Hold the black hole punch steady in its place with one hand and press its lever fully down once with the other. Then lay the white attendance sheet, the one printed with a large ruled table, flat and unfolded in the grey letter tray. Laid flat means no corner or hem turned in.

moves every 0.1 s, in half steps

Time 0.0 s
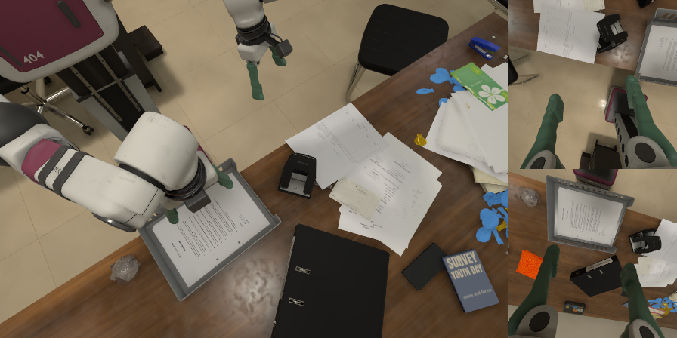C568 R473620284500600500583500555100e416579297 L508636363528595487450503414100e503585429

hold
R506498504504508496500 L505492492500506500500
R515494509509518489500 L515480481500516500500
R525490512515530483500 L526466470498528500500
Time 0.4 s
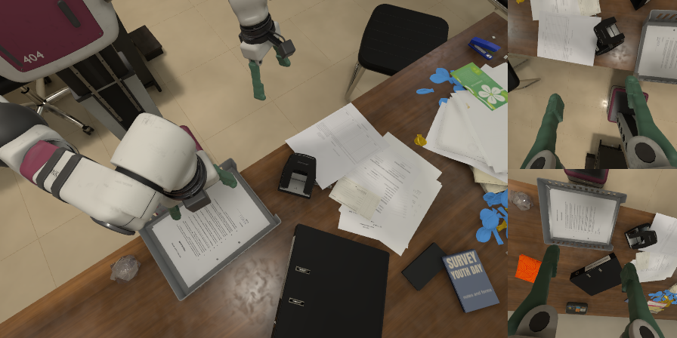C568 R475619285506600504588493547100e415579297 L511633360526595484442503418100e504585428

R533488516519538479500 L534456462498538502500
R539488519522542476500 L535450458498542502500
R541486519524544476500 L535448458494542500500
R543484517525544478500 L537446459492544501500
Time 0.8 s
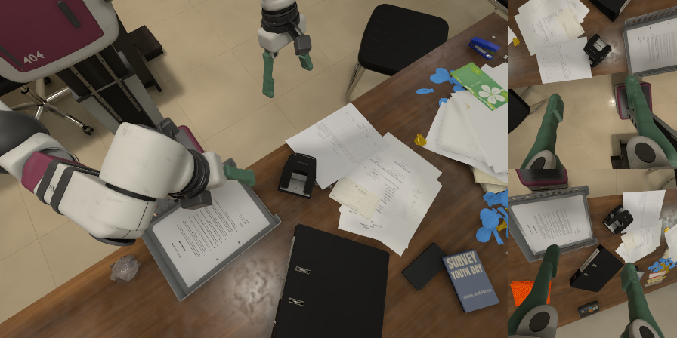C568 R484616289526595516595472513100e414582295 L519622351518595474420499440100e506584423

R543482517525544478500 L536446464492544501500
R543482517527544478500 L534448468490544499500
R545482515529542478500 L534450470488542499500
R545482513529542480500 L532450472486542499500
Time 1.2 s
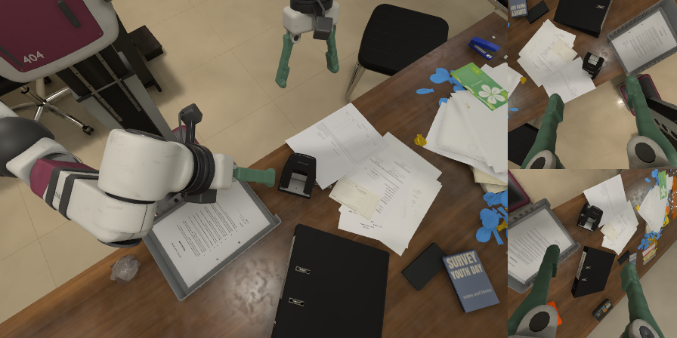C568 R494612293547585522587458475100e414585295 L526610344507592462405495470100e508585417

R547480513529542480500 L530450472486542497500
R545480513529542480500 L530452476484542497500
R545478513531542480500 L529454478482540497500
R543478511531540480500 L525456482482536495500
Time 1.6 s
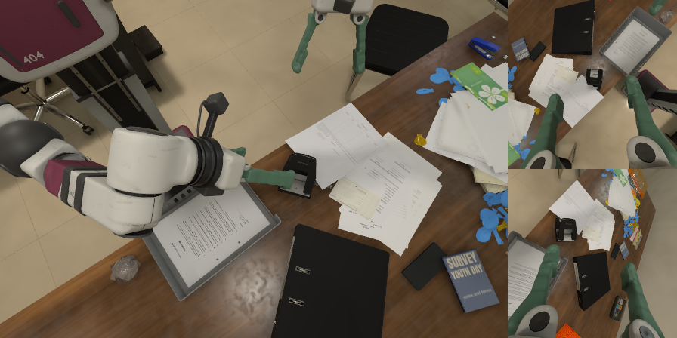C568 R504608295566572522567457440100e414590297 L533599339494587450400495502100e510585409

R543478509531538480500 L521460485484534495500
R539480507529534482500 L517466487486530497500
R532482506525530484500 L513472489486524497500
R524486506519524487500 L509478491488520497500
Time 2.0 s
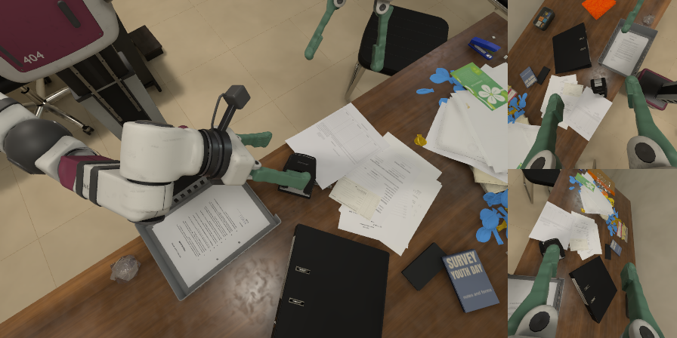C568 R512604297579558517544465417100e414594299 L537592336484581443403498524100e512583402

R518490505513518489500 L508482493490514497500
R510494503508510493500 L504488496494508498500
R504496502504504498500
hold
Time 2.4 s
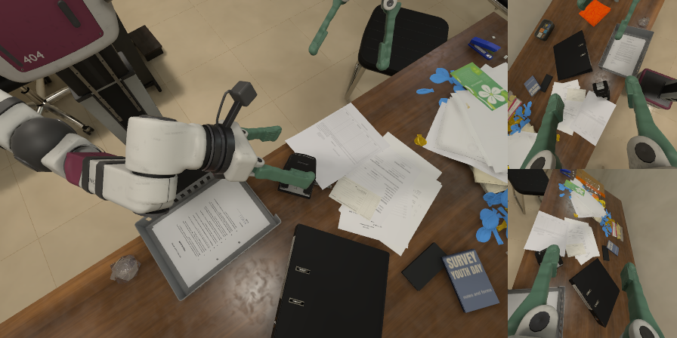C568 R515602298583554515537468413100e415596301 L537590335482579441404500530100e512582400

hold
hold
R498502500 L500502502
R498508500e500508500 L500506502e500508500
R500514500e500516500 L498514500e500516500
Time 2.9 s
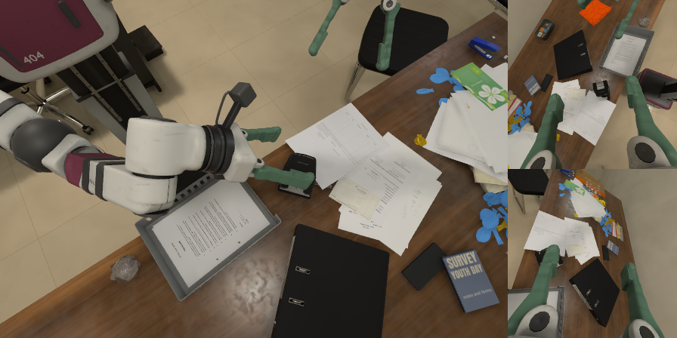C568 R514603298583555515537468413100e415596301 L537591336482579441404500529100e512583400

R500522500e500522500 L498522498e500522500
R500528500e500528500 L500528500e500528500
R500536500e500536500 L500536500e500536498
R500542500e500542500 L500542500e500542500
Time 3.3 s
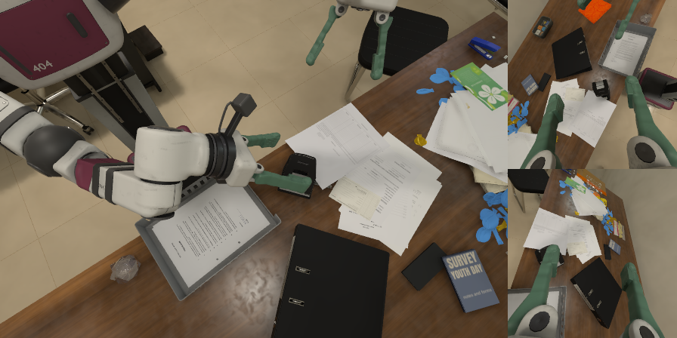C568 R514610298582555515537468413100e415603301 L537598336482579441404500529100e512589400

R500546500e500544500 L500546500e500544502
R498552500e498548502 L500552500e498548504
R498546500e498544500 L498546500e500544502
R500538500e500540500 L498538500e500540500
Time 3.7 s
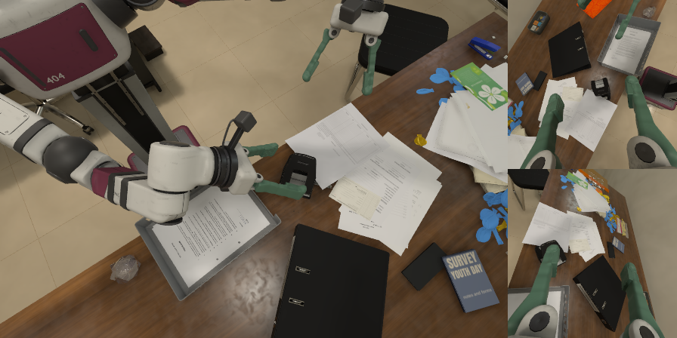C568 R514621298582555515537468413100e414613301 L537608335482579441404500529100e512599401

R500540500e500540500 L500540500e500540500
R498538500e500538500 L500538500e500540500
R500538500e500538500 L498538500e500540500
R500540500e500540500 L498540500e500540500
